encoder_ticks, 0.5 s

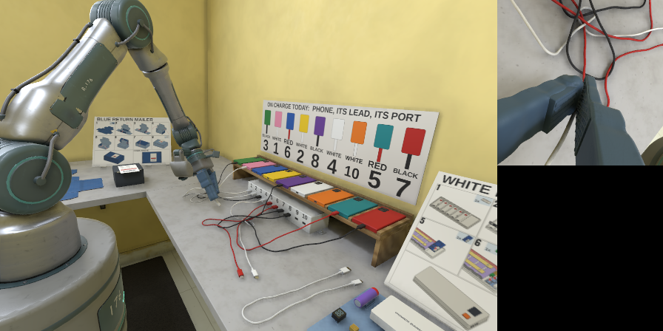R joints -56 35 113 -46 53 -59, 409 301 78, 39 -45 -81, -53 -82 20, 0. Torso joints 143. Base. Camera 351 -493 426, 21 94 -28, 98 -21 4
1415,2451,3334,1522,2646,1374,0,143,0,0,2048

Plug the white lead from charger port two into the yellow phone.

1351,2523,3317,1412,2724,1513,0,143,0,0,2048
